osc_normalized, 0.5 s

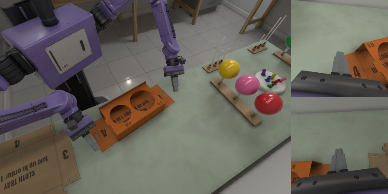R 495 -225 105, 75 -12 -65, -16 -99 0, 0. L 585 239 78, 59 -52 -62, -66 -75 1, 0. Base. Camera 745 -266 714, -33 47 -82, 79 61 3

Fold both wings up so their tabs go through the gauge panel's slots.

[-0.070, -0.013, -0.318, 0.002, -0.014, 0.004, 1.00, 0.025, 0.021, -0.209, 0.026, 0.023, 0.462, 1.00, 0.000, 0.000, 0.000]
